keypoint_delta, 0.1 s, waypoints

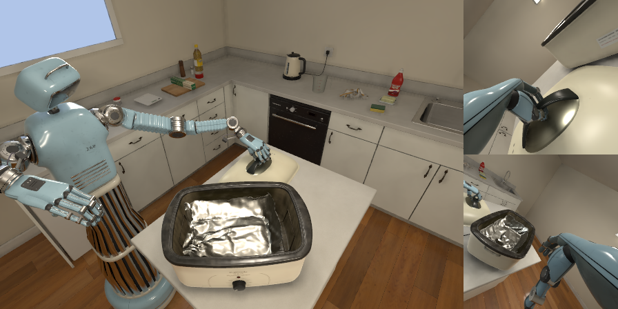R -461 536 457, 0 100 0, 99 0 -10, 108, tips 16 23 126, 25 155 127, 7 155 127, -11 156 122, -28 156 103. L 98 861 1049, 12 99 1, -75 8 66, 0, tips 16 -81 124, 24 -90 126, 6 -90 125, -11 -106 123, -28 -95 106. Camera 970, -3 61 79, 100 5 0

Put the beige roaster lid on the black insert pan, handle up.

R498500500502500500501499499m500500500 L500451510500500499500500500t501488495i498508497m500501499r500503499l500502500
